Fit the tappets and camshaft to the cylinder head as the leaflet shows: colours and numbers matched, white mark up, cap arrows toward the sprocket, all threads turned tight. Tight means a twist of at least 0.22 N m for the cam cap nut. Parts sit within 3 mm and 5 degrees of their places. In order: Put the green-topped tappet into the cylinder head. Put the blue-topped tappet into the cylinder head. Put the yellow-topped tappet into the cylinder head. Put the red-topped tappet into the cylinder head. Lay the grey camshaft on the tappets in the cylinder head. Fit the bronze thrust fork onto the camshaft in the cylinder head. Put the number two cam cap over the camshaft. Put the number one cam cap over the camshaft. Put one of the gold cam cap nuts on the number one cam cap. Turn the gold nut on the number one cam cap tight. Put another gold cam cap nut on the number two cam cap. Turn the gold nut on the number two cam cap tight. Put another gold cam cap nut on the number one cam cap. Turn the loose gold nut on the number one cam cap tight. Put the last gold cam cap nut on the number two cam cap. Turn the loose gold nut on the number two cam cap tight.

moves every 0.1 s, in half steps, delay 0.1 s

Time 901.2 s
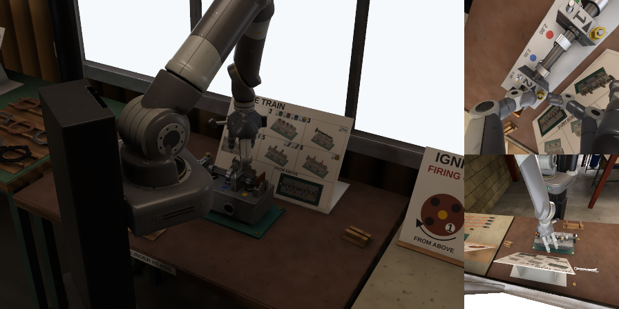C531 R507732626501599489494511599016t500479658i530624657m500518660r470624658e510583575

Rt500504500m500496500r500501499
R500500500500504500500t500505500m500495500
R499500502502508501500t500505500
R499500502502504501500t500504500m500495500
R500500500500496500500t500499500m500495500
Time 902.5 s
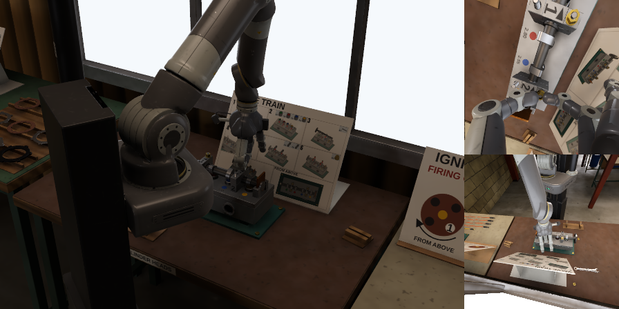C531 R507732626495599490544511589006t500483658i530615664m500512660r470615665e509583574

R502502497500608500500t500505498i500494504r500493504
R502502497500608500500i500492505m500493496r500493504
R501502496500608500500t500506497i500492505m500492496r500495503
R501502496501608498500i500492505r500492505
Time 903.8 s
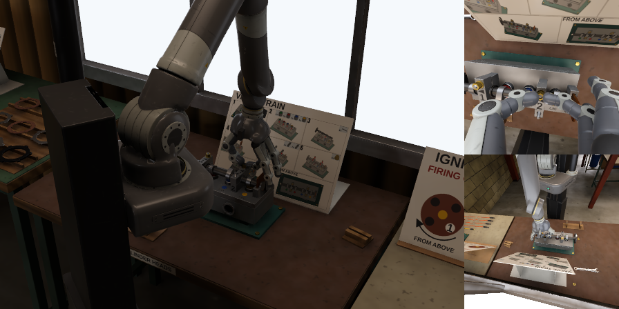C531 R508732625491599505587511452006t500483658i530595676m500512660r470598675e500577575

R497502501500456500500t500497500m500502500
R499502502500412500500t500496500m500504500
R499500504500392500500m500503500
R499500504500388500500m500503500
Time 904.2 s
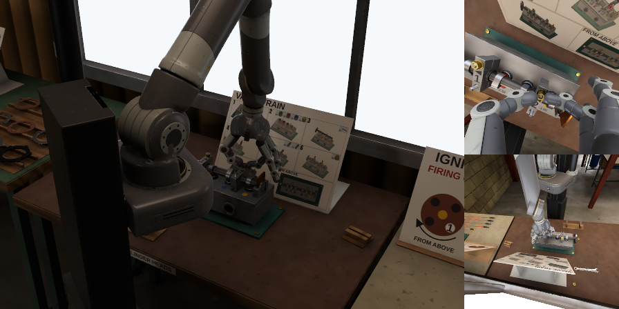C531 R507732625489599500599511504012t500480658i530596675m500515660r470600675e505579574

R499500502500386500500m500501500
R497500501498388499500i500514493m500502500r500511493
R499498502498388499500i500519489r500517489
R499500502500388500500r500517488
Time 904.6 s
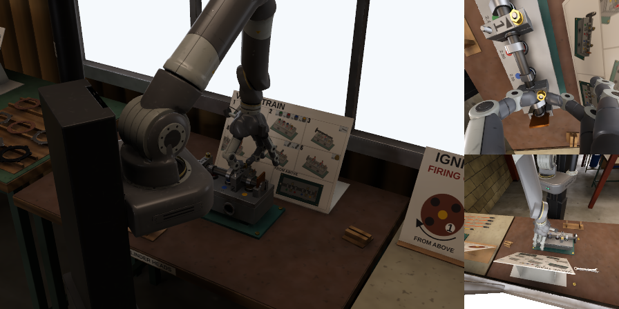C531 R507732626494599492561510579015t500479658i530607670m500518660r470608670e508582574

R499502502500388500500i500514490r500512491
R497500501498396499500t500501500i500510492r500510492
R497498501498436499500i500508494r500507494e508506498
Ri500505496
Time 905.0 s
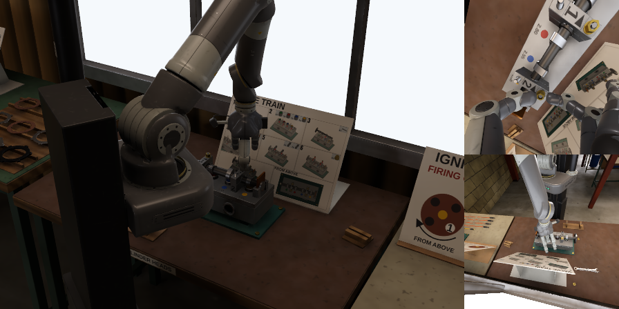C531 R507732626501599490495510599015t500480658i530622659m500518660r470624658e510583574

Rr500501499
Rr500504496
Rt500504500m500496500r500504496
R500502500500504500500t500505500m500495500r500503497
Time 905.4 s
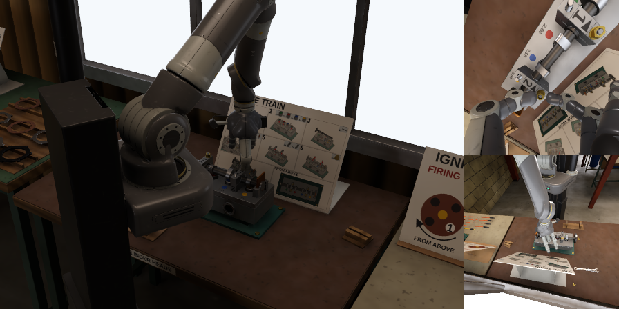C531 R507732626501599489495511599014t500481658i530624657m500517660r470622660e511584574

R502502501500508500500
Rt500499500m500495500
R501500503502498501500m500495500
R499502502502498501500m500498500
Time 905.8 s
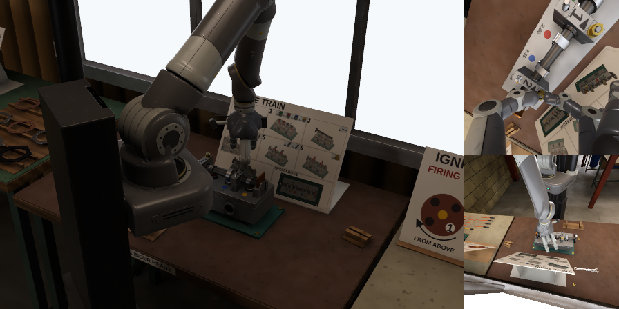C531 R507732626500599490497510599007t500482658i530624657m500512660r470621660e511584574

R500502500500504500500t500503499i500499501m500499499r500503497
R500502500500508500500t500504498i500494505m500497497r500500499
R500500500500518500500i500493506r500498501
R502500501500554500500t500504499i500492506r500498501
